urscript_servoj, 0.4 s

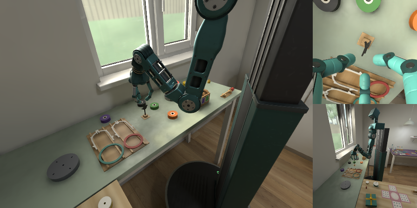R joints -1 3 139 -23 -106 -157, 382 -35 123, 1 1 -100, -81 58 0, 33, tips 0 -26 152, 21 12 152, -21 12 151. Torso joints 675. Base. Camera 68 514 481, 33 -78 -53, -93 -35 -8
servoj([-0.0177, 0.0544, 2.4198, -0.4018, -1.8525, -2.7378])
rq_move(198)
set_thumb([0.000, -0.026, 0.152])
set_index([0.021, 0.012, 0.152])
set_middle([-0.021, 0.012, 0.151])
set_torso([0.675])
set_base([0.000, 0.000, 0.0000])

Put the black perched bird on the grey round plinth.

servoj([-0.0032, 0.0431, 2.4092, -0.4017, -1.8370, -2.7492])
rq_move(186)
set_thumb([0.000, -0.029, 0.153])
set_index([0.025, 0.015, 0.153])
set_middle([-0.024, 0.014, 0.152])
set_base([0.000, 0.000, -0.0005])
